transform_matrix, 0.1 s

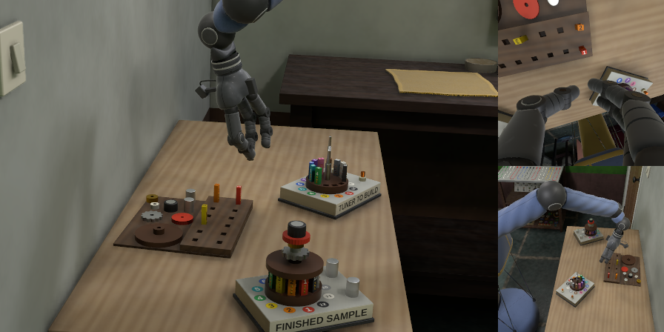R 821 -77 163, -30 -8 -95, -35 -92 18, 21, tips 0 -14 177, 15 20 178, -15 39 178. Base. Camera 789 1602 718, 2 -94 -33, -100 -3 4
matrix: 0.887 -0.352 -0.298 0.821 -0.389 -0.918 -0.075 -0.077 -0.248 0.183 -0.951 0.163; gripper: 0.021; thumb: 0.000 -0.014 0.177; index: 0.015 0.020 0.178; middle: -0.015 0.039 0.178
base: 0.000 0.000 0.000

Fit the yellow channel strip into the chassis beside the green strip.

matrix: 0.969 -0.004 -0.247 0.831 -0.051 -0.982 -0.183 -0.067 -0.242 0.189 -0.952 0.159; index: 0.015 0.020 0.179
